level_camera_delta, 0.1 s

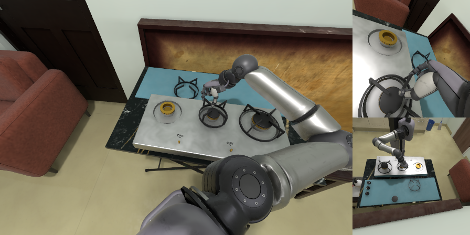R 131 441 390, -4 97 -25, -57 18 80, 27, tips 12 11 105, 12 63 105, 5 38 53, -9 36 47. Base. Head -40 55. Camera 1295, 0 82 57, 100 0 0

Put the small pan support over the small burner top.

R500512500500500500485t502525495i503476494m500500501r500500500 B500500500 E501500
